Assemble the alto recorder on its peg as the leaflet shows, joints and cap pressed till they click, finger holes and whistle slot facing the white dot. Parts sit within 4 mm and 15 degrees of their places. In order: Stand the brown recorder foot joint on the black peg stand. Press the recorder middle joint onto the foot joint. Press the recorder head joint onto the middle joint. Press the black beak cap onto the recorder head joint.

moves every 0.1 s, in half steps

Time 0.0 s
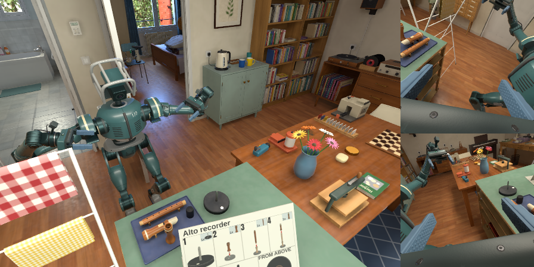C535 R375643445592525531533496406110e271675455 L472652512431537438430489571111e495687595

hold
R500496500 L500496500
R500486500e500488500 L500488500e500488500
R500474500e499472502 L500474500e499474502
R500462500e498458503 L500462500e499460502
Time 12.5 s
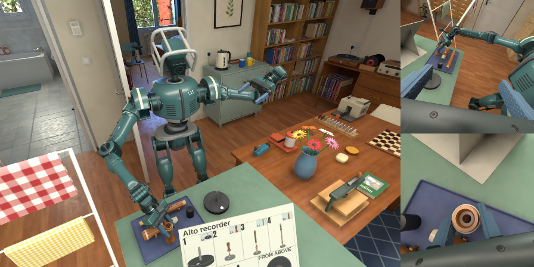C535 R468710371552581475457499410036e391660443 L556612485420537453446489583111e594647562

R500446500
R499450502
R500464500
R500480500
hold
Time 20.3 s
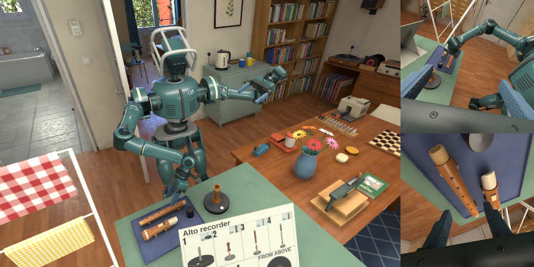C535 R461706405456584469541488409054e415637435 L556612485420537453446489583111e594647562

R472540489515482516500
R480530491510488511500
R489518495506492505500
R496508498504496502500
R498502499
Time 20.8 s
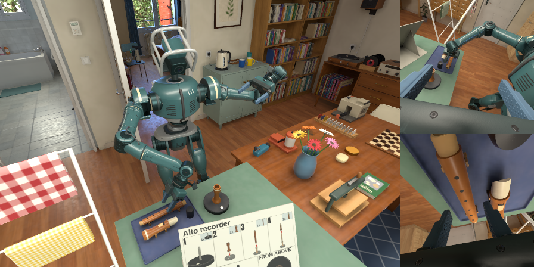C535 R457713403452583471551500414054e415640435 L556612485420537453446489583111e594647562

hold
hold
hold
R491514496
R481530489499500502500
R472544485
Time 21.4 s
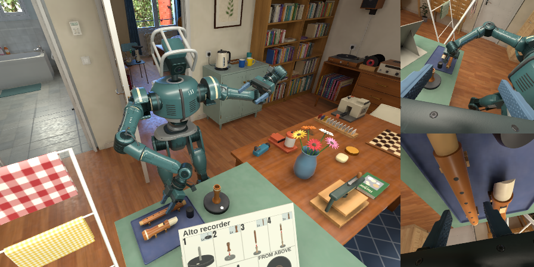C535 R455716402451583471551500414054e414641436 L556612485420537453446489583111e594647562

R470548484
R476540486
R483528490
R492514494
R496506498
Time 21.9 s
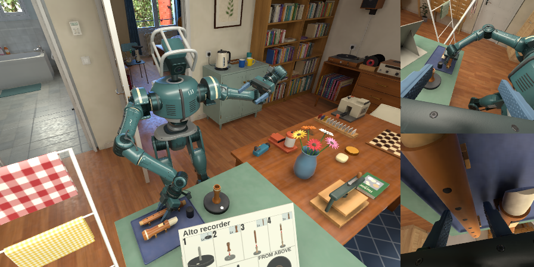C535 R449725399451582471551500414054e412645436 L556612485420537453446489583111e594647562

hold
R499500502500500500460
R500500500500500500460
R500500500500500500460
hold
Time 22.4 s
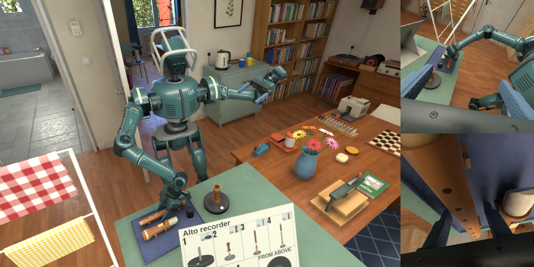C535 R449725399451582471551500414054e412645436 L556612485420537453446489583111e594647562

hold
hold
R500500500500500500460
R500500500500500500462
hold
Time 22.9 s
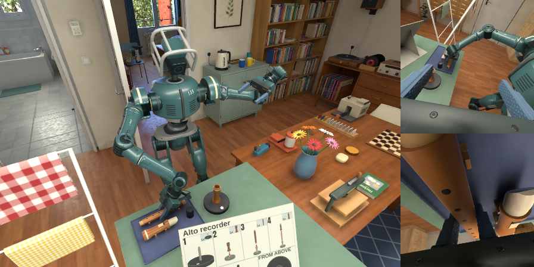C535 R449725399451582471551500414027e412645436 L556612485420537453446489583111e594647562

hold
R500496500
R500478500
R500458500
R500446500
R500448500
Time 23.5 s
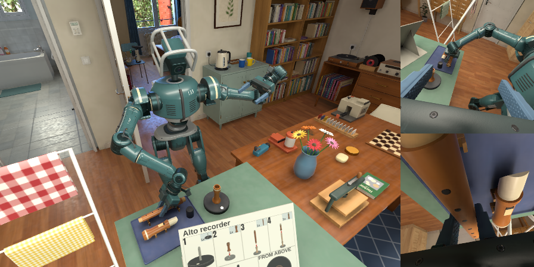C535 R449719399451582471551500414026e410641436 L556612485420537453446489583111e594647562

R500462500
R500482500
R501494498
R501498498
hold
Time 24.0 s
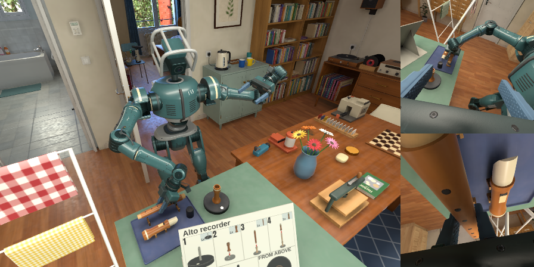C535 R449712399451582471551500414026e409639435 L556612485420537453446489583111e594647562

hold
R511488505506500492500
R524474509510500483500
R539460512516500475500
R548452516519500469500
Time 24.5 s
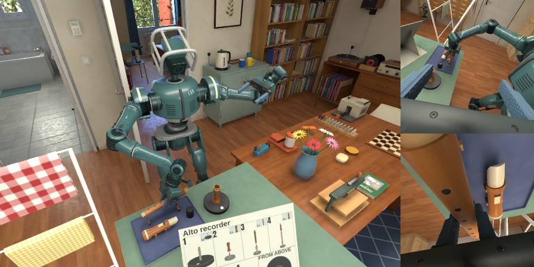C535 R454708401461589477551501414026e407636435 L556612485420537453446489583111e594647562

R556446517521500466500
R559446519521500466500
R564446519521500466500
R568446521520500467500
R569448522521500466500
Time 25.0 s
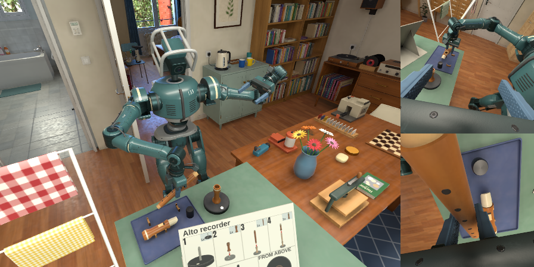C535 R472692406494600497551501414026e405633435 L556612485420537453446489583111e594647562

R573450523521500466500
R573452523521498466500
R576452522521498466500
R574454522520500467500
R573456523520500467500
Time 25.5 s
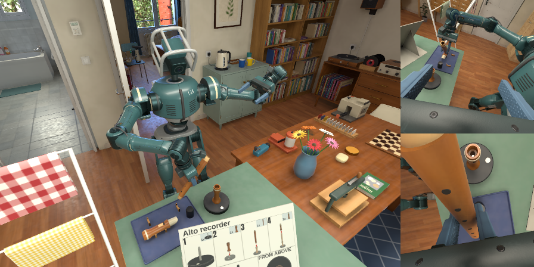C535 R490680412522597514552501414026e410634435 L556612485420537453446489583111e594647562

R571462522521500466500
R569466522521500466500
R566470520521500466500
R566474520521500466500
R560478517521500466500
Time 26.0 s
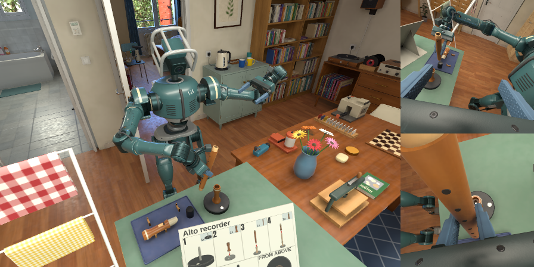C535 R508672417550581531552501415026e415639435 L556612485420537453446489583111e594647562

R556484517521500466500
R549492514518502466500
R542498513516502470500
R529500509512500479500
R515500505508500488500
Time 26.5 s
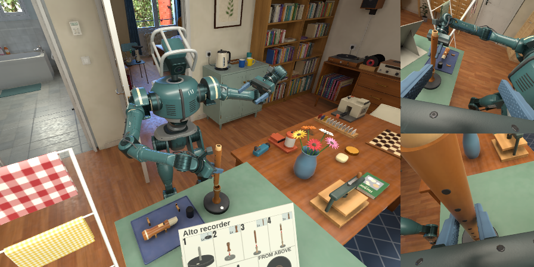C535 R520670421569559542552500415026e419649437 L556612485420537453446489583111e594647562

hold
R502500501501500498500
R500500500
hold
hold
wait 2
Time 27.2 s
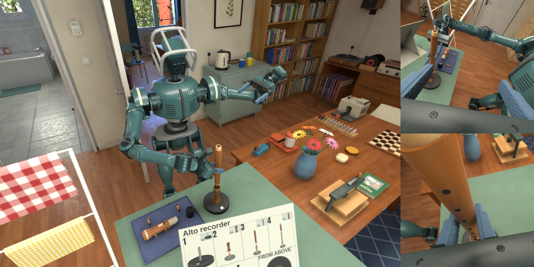C535 R521670421571556543552500415026e419650437 L556612485420537453446489583111e594647562

R499504502
R499510502
R499516502
R500520500
R500524500
